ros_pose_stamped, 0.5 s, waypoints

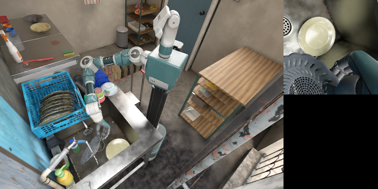R 488 -175 314, 70 25 -66, -70 36 -61, 0, tips 19 44 123, 21 58 124, 7 49 126, -12 49 122, -28 52 110. Base. Camera 771 194 1251, -61 -26 -75, -48 87 9
pose: {position: {x: 0.4883, y: -0.1746, z: 0.3138}, orientation: {x: -0.551, y: 0.727, z: -0.125, w: 0.390}}
gripper: {position: 0.0000}
thumb: {thumb_x: 0.0189, thumb_y: 0.0438, thumb_z: 0.1228}
index: {index_x: 0.0212, index_y: 0.0583, index_z: 0.1244}
middle: {middle_x: 0.0071, middle_y: 0.0495, middle_z: 0.1257}
ring: {ring_x: -0.0124, ring_y: 0.0494, ring_z: 0.1219}
little: {little_x: -0.0280, little_y: 0.0518, little_z: 0.1095}
base: {forward: 0.0000, left: 0.0000, turn_left: 0.000}

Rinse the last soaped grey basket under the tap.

pose: {position: {x: 0.5063, y: -0.1703, z: 0.3145}, orientation: {x: -0.552, y: 0.725, z: -0.124, w: 0.392}}
gripper: {position: 0.0005}
thumb: {thumb_x: 0.0069, thumb_y: 0.0648, thumb_z: 0.1118}
index: {index_x: 0.0204, index_y: 0.0448, index_z: 0.1187}
middle: {middle_x: 0.0054, middle_y: 0.0382, middle_z: 0.1191}
ring: {ring_x: -0.0124, ring_y: 0.0505, ring_z: 0.1220}
little: {little_x: -0.0279, little_y: 0.0518, little_z: 0.1095}
base: {forward: 0.0001, left: 0.0001, turn_left: 0.001}
